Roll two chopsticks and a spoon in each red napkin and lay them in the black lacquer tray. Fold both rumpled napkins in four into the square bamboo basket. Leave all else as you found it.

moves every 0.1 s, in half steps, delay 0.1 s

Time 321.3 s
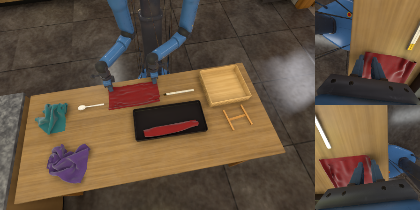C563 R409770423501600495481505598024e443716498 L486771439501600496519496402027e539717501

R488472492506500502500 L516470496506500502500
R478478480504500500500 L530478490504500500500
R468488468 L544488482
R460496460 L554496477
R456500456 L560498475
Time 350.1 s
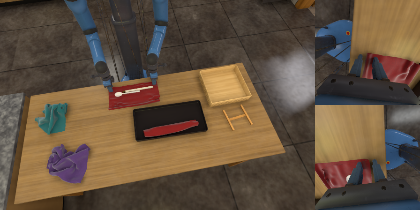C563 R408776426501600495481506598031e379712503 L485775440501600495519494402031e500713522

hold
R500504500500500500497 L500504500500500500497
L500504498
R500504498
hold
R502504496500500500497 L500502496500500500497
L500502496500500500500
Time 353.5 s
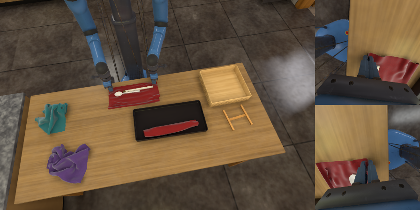C563 R408776424501600494481506598009e379712502 L485775438501600494519494402005e500714520

hold
R500504498502500500497 L500504500500500500497
hold
hold
L502504500502500500504
hold
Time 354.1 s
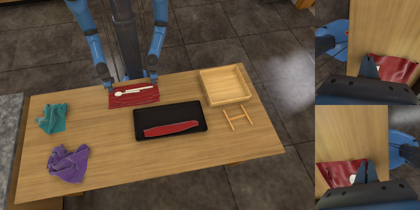C563 R408776424501600495481505598009e380713501 L485775438501600494519494402002e499714520

L500504500500500500504
hold
L502504500
hold
hold
R500502498 L502502498502500498500
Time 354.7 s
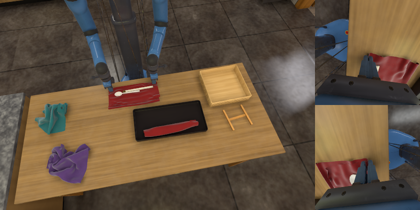C563 R408776424501600495481505598009e380713501 L485775438501600494519494402002e499714520

R500498496 L502498498
R500492494 L502492494502500500500
R500484492502500500500 L502486492
R500482492 L502482492502500500500
R502482490502500500500 L504484490
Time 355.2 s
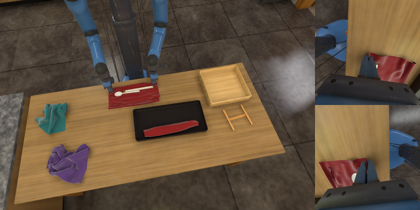C563 R408773422501600496481504598008e381713500 L486773437501600496519496402002e499714518

R502486488504500500500 L504486488502500500500
R502490484 L504488486504500500500
R502492482502500500500 L504492482
R502494482504500502500 L504494480504500500500
R502494480 L504494480
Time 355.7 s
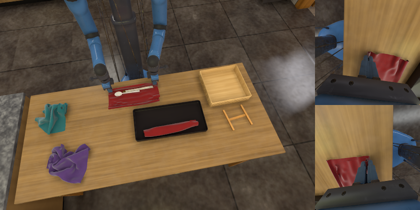C563 R409770418500600499481501598008e383715494 L487770432501600499519498402002e497715512

R502494480502500500500 L504496482502498500500
R504498480502500500500 L504500482
R504504480 L504502482502500500500
R504506480 L504504482
R502506480 L504506480
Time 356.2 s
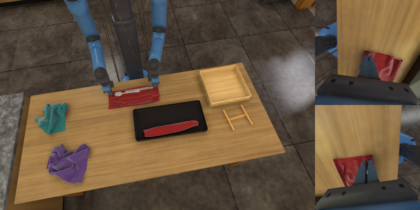C563 R410770413500600500481500598008e385716489 L488770428500600500519500402002e496716508

R502508482 L504508482
R504508482 L504508482
R504510482 L504508484
R502510484 L502508484
R502508490 L502506488
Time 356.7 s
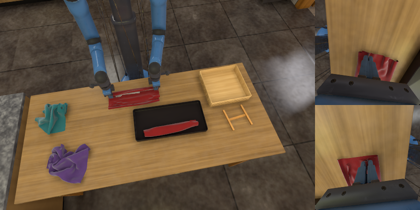C563 R411773407500600500481500598008e387716483 L489772422500600500519500402002e496717502

R502504494 L502504494
R500502498 L500502498
hold
R500500500
hold
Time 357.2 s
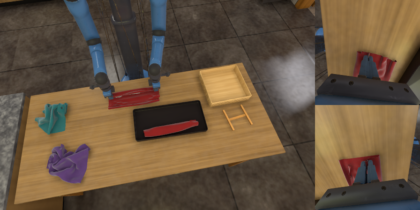C563 R411773407500600500481500598008e387716483 L489773421501600500519500402002e496717501

R500500500500500500515 L500500500500500500522
hold
hold
hold
hold
hold
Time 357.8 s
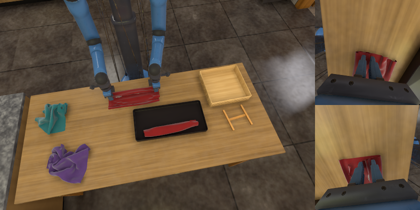C563 R411773406500600500481500598023e387716483 L489773421501600500519500402024e496717501

hold
hold
R500492498500500500523 L500494500500500500523
R500486498 L500488498
R502480494 L500480492
R504476486 L500478486
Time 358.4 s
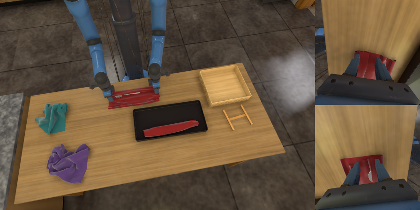C563 R411771406500600500481500598046e387717482 L489771421501600500519500402047e495717500

R506482476 L500484474
R508492466502500500500 L500492464
R510500460 L500500460502500502500
R510502460502500500500 L500502458
R508502462 L500502458502500500500
